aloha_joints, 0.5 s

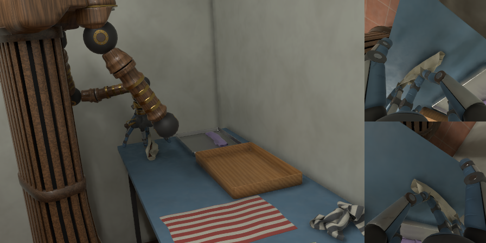R joints 25 30 -92 108 29 -98 23, 452 118 90, 7 10 -99, 62 77 12, 0, tips 0 -2 178, 118 0 176, 0 18 177, -130 0 170. L joints 68 42 -96 108 50 -99 -86, 550 242 112, -8 -10 -99, 58 81 -12, 0, tips 0 2 178, 116 0 177, 0 -16 177, -124 0 174. Torso joints 512. Base. Camera -579 -1548 725, 59 76 -26, 77 -63 -8
[1.191, 0.741, -1.677, 1.891, 0.872, -1.735, -1.497, 0.00, 0.000, 0.002, 0.178, 0.116, 0.000, 0.177, 0.000, -0.016, 0.177, -0.124, 0.000, 0.174, 0.444, 0.529, -1.597, 1.882, 0.499, -1.708, 0.405, 0.00, 0.000, -0.002, 0.178, 0.118, 0.000, 0.176, 0.000, 0.018, 0.177, -0.130, 0.000, 0.170, 0.512, 0.000, 0.000, 0.000]

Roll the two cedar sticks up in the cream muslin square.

[1.058, 0.757, -1.619, 1.794, 0.884, -1.701, -1.537, 0.00, 0.000, -0.009, 0.171, 0.116, 0.000, 0.178, 0.000, -0.001, 0.169, -0.130, 0.000, 0.170, 0.485, 0.527, -1.585, 1.860, 0.497, -1.698, 0.402, 0.00, 0.000, 0.003, 0.175, 0.118, 0.000, 0.176, 0.000, 0.012, 0.174, -0.130, 0.000, 0.170, 0.512, 0.000, 0.000, 0.001]
